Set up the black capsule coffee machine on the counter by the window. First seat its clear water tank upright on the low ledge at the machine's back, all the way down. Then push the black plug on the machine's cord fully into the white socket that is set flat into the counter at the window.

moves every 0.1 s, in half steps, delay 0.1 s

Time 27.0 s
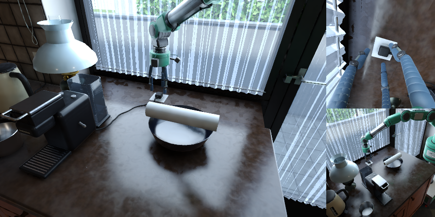C534 R497611477500600501563501422070e568485384

R500434500
R500456500
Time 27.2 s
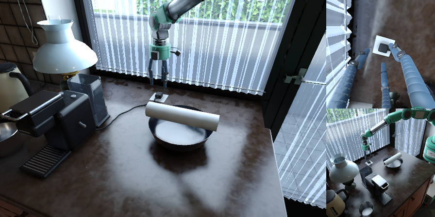C534 R497604477500600501563501422070e569480383

R500478500
hold
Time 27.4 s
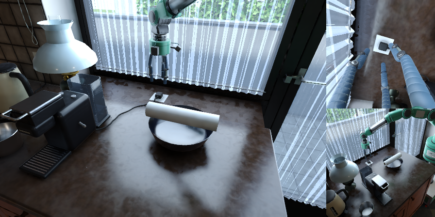C534 R497601477500600501563501422070e569479383

hold
hold
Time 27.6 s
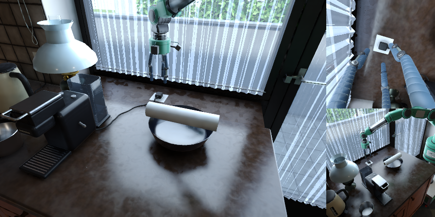C534 R497601477500600501563500422070e569479383

hold
hold
